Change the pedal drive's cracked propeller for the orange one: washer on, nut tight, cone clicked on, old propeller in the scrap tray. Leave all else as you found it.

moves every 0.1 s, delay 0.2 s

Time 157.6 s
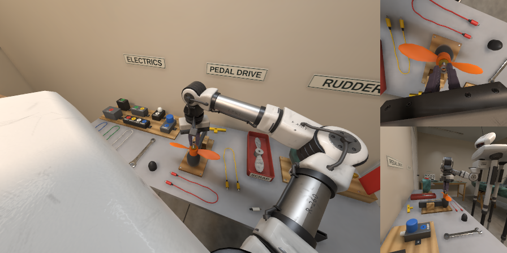C541 R503611351500600500402500481016e577562300

R500505500
R500506500
R500506500
R500504500
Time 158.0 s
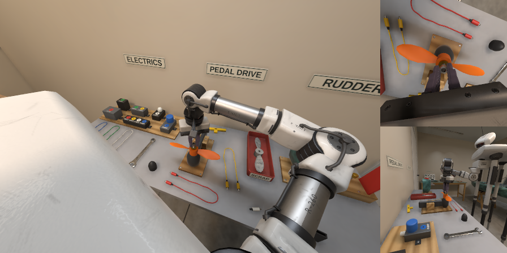C541 R503613351500600500402500481016e577563300

hold
hold
R500501499500523500500
R500501499500545500500
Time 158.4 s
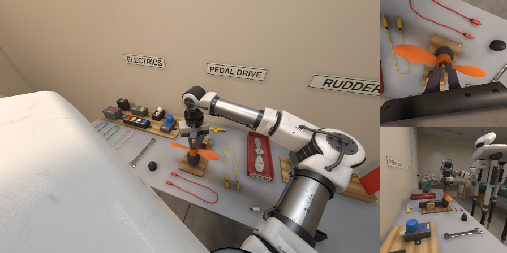C541 R503615351500600500402500481016e577563300

R500501499500553500500
R500501499500554500500
R500501499500554500500
R500501499500554500500
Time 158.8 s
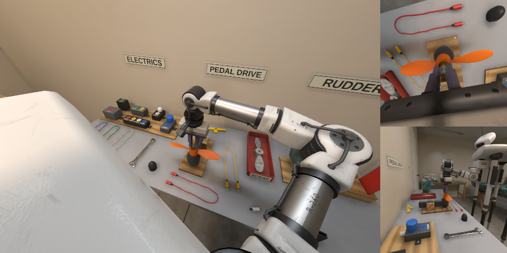C541 R502615351500600500410500543016e577560300

R500501499500554499500
R500501499500554499500
R501501499500555499500e498492498
R501501499500555499500e501504501
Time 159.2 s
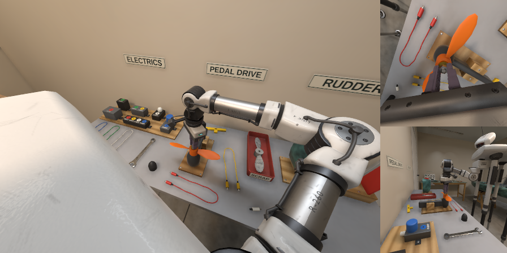C541 R502615351500600500468500595016e576554298

R501501499500554499500
R500501498500554499500e500500500
R501501498500554499500e501503500
R501501498500554499500
